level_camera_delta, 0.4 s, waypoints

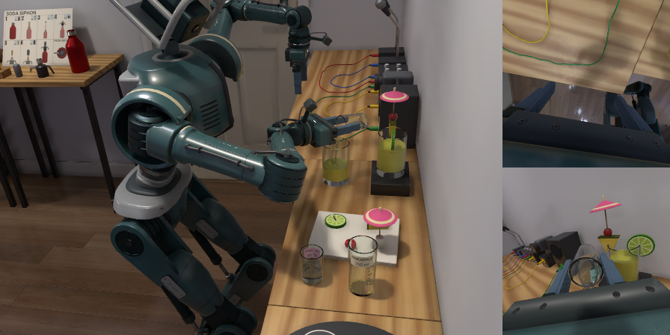R 217 575 1236, 92 6 39, 39 0 -92, 49. L 114 560 1531, 0 100 0, -24 0 -97, 110. Base. Camera 742, -4 49 87, 100 8 0

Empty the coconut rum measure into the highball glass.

R496494498511501474490 L500500500 B500500500
